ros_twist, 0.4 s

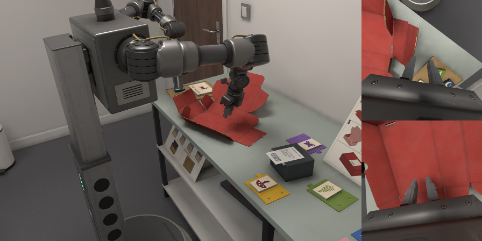R 526 -32 66, -8 31 -95, 97 26 0, 21. L 426 252 138, 1 -1 -100, -28 96 -1, 29. Base. Camera -274 -1158 809, 39 78 -48, 87 -48 -8

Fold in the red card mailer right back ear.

right_twist: {linear: {x: 0.128, y: -0.216, z: -0.005}, angular: {x: 0.16, y: 0.01, z: -0.51}}
right_gripper: {position: 0.000}
left_twist: {linear: {x: 0.067, y: -0.232, z: 0.002}, angular: {x: 0.00, y: 0.00, z: 0.00}}
left_gripper: {position: 0.050}
cmd_vel: {linear: {x: 0.000, y: 0.000}, angular: {z: 0.000}}
